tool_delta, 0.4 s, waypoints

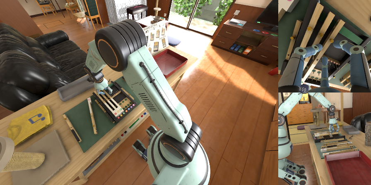R -268 597 426, -4 100 7, 71 -2 71, 40, tips 0 -16 147, 29 17 147, -29 17 147. Base. Camera 673, 0 82 57, 100 0 0

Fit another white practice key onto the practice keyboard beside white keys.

R501555476500499500499t500500500i500500500m500500500 B500500500
